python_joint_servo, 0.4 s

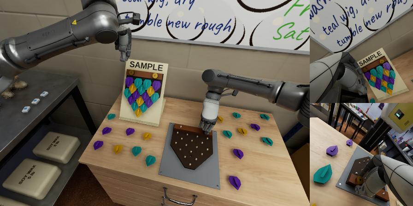R joints 70 42 -77 79 116 -93 -117, 597 -196 47, 1 1 -100, -96 27 0, 17, tips 15 27 134, 17 75 136, 7 47 78, -11 44 70. L joints 74 55 -48 119 61 -97 71, 655 163 362, 0 0 -100, -100 0 0, 5, tips 17 -35 122, 19 -66 124, 7 -47 80, -11 -44 71. Torso joints 732. Base. Camera 139 9 635, 72 7 -69, 9 -100 0
right.servo_j([1.230, 0.741, -1.343, 1.373, 2.024, -1.627, -2.049])
right.gripper.move(0.017)
right.move_thumb(0.015, 0.027, 0.134)
right.move_index(0.017, 0.075, 0.136)
right.move_middle(0.007, 0.047, 0.078)
right.move_ring(-0.011, 0.044, 0.070)
left.servo_j([1.285, 0.957, -0.842, 2.078, 1.059, -1.696, 1.246])
left.gripper.move(0.005)
left.move_thumb(0.017, -0.035, 0.122)
left.move_index(0.019, -0.066, 0.124)
left.move_middle(0.007, -0.047, 0.080)
left.move_ring(-0.011, -0.044, 0.071)
torso.move(0.732)
base.move(0.000, 0.000, 0.000)

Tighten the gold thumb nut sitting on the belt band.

right.servo_j([1.235, 0.730, -1.349, 1.363, 2.019, -1.643, -2.056])
right.gripper.move(0.016)
right.move_thumb(0.015, 0.028, 0.134)
right.move_index(0.017, 0.071, 0.135)
left.servo_j([1.285, 0.957, -0.842, 2.077, 1.059, -1.695, 1.246])
left.move_middle(0.007, -0.047, 0.081)
